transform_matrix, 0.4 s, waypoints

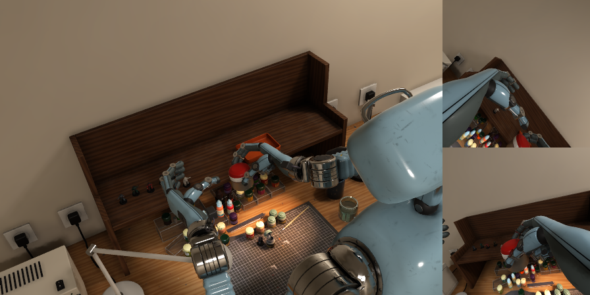R 526 86 382, 19 77 -61, 98 -17 9, 56, tips 18 52 129, 25 125 128, 6 124 128, -10 64 58, -22 63 51. L 484 232 477, 51 -86 0, -86 -51 0, 90, tips 16 -36 127, 25 -142 127, 6 -143 127, -11 -143 123, -28 -146 106. Camera -304 479 1234, 71 -29 -64, -45 -89 -10
right matrix: 0.037 0.981 0.189 0.526 0.618 -0.171 0.767 0.086 0.785 0.088 -0.613 0.382; gripper: 0.056; thumb: 0.018 0.052 0.129; index: 0.025 0.125 0.128; middle: 0.006 0.124 0.128; ring: -0.010 0.064 0.058; little: -0.022 0.063 0.051
left matrix: -0.001 -0.863 0.505 0.484 0.000 -0.505 -0.863 0.232 1.000 -0.001 0.000 0.477; gripper: 0.090; thumb: 0.016 -0.036 0.127; index: 0.025 -0.142 0.127; middle: 0.006 -0.143 0.127; ring: -0.011 -0.143 0.123; little: -0.028 -0.146 0.106

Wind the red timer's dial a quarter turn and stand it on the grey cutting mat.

right matrix: -0.019 0.993 0.119 0.507 0.620 -0.082 0.780 0.059 0.784 0.088 -0.614 0.291; gripper: 0.041; thumb: 0.017 0.068 0.128; index: 0.024 0.109 0.126; middle: 0.006 0.109 0.126; ring: -0.011 0.065 0.058; little: -0.022 0.063 0.050
left matrix: 0.000 -0.864 0.504 0.484 0.001 -0.504 -0.864 0.232 1.000 0.000 0.001 0.476; gripper: 0.091; thumb: 0.016 -0.035 0.127; index: 0.025 -0.142 0.128; ring: -0.011 -0.142 0.122
